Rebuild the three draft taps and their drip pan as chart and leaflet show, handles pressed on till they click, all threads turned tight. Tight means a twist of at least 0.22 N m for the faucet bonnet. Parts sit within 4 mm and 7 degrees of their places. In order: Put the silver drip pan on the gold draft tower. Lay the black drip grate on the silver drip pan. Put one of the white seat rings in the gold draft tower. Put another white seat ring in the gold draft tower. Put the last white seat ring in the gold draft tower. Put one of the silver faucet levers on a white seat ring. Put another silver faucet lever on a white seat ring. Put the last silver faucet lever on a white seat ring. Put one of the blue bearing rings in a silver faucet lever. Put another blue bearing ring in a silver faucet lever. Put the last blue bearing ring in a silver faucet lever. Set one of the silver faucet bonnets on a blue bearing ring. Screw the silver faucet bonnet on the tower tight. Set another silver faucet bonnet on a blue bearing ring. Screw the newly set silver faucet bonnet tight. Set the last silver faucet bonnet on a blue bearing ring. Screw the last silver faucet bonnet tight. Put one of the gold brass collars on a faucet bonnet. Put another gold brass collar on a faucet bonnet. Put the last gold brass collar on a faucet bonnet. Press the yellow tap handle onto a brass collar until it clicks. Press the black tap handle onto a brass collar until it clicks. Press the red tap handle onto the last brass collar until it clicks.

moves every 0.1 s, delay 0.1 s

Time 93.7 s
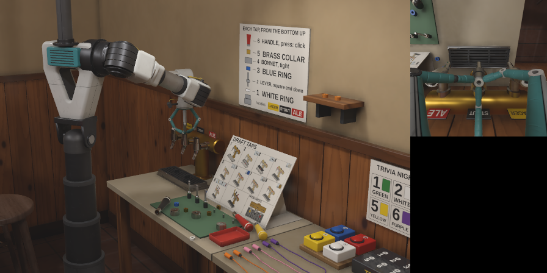C515 R474672882500600500496500600019t500484666i514508667m487508667e487601791

Rt500498500m496503501
Ri503502501m496502501
Ri501500500
R499489499m499500500e504493500
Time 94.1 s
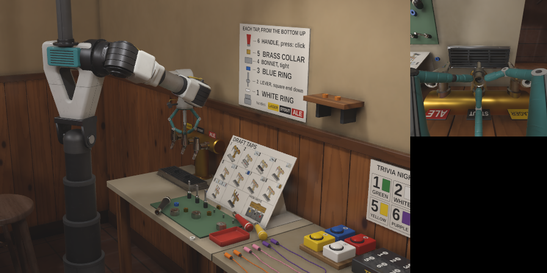C515 R474672882500600500496500600028t500481666i518511667m482510667e487601791

R499472496500501500500t500499501i499500500e508487499
R500466484500503500500t500497501i501501501m499501500e516489489
R502478463500506500500e525499470
R502496445500508500500
